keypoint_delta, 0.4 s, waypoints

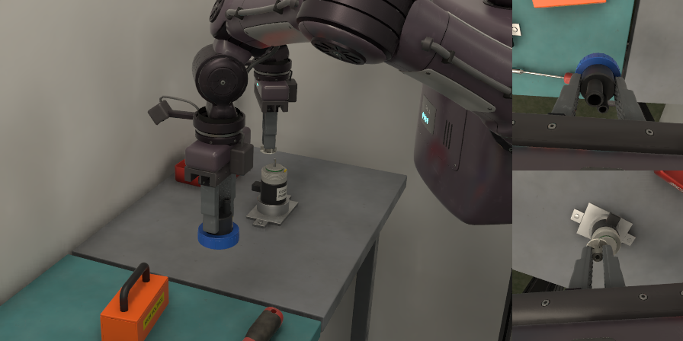R 38 514 1278, 0 100 -1, -12 1 99, 12. L -39 493 934, 0 100 0, 40 0 91, 38. Base. Camera 668, 1 41 91, 100 -3 0

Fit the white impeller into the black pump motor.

R514514512499501513502501490 L500500499495500491503500509 B500500500
